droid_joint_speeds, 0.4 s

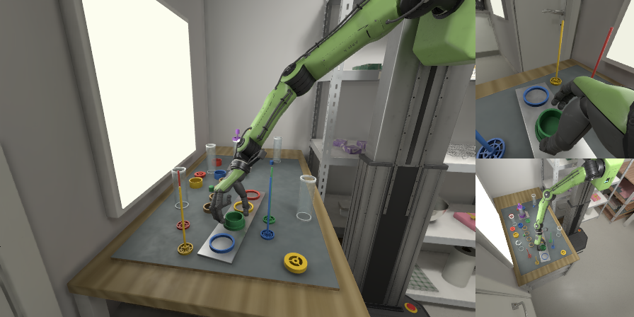R joints -33 49 52 16 105, 220 -603 46, 38 26 -89, 57 -82 0, 64, tips 15 7 124, 24 86 125, 7 86 125, -10 41 64. Torso joints 913. Base. Camera 766 -510 412, -94 -14 -32, -15 99 0

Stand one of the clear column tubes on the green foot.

[-0.34, 0.48, 0.73, -0.60, 0.29, 0.33, 0.000, 0.000, 0.000, 0.000, 0.000, 0.000, 0.000, 0.000, 0.000, 0.000, 0.000, 0.000, 0.000, 0.000, 0.000, 0.000]
